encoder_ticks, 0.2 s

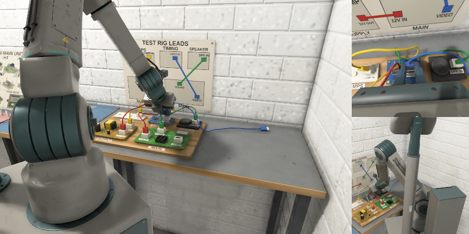R joints -66 36 -42 132 -39 -31 -131, 501 259 860, 56 35 -75, 53 -85 0, 18. Torso joints 480. Base. Camera -8 -413 1204, 59 70 -40, 76 -65 -1
1303,2458,1572,3553,1600,1697,560,18,480,0,0,2048

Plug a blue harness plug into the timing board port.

1308,2477,1578,3548,1605,1688,561,0,479,0,0,2048
